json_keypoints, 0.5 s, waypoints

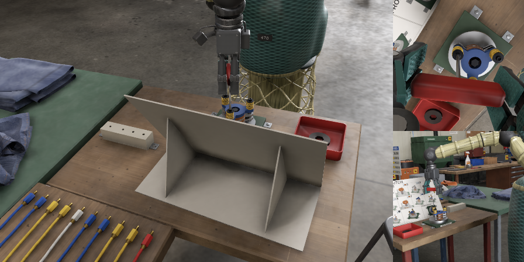R 788 41 196, 0 -1 -100, -96 -28 0, 81. Camera 1534 290 658, -71 -34 -62, -38 92 -7
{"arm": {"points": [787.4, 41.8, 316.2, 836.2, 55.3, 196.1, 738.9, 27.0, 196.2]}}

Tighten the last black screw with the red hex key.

{"arm": {"points": [788.1, 41.6, 316.0, 835.0, 45.0, 196.3, 742.8, 37.0, 195.7]}}
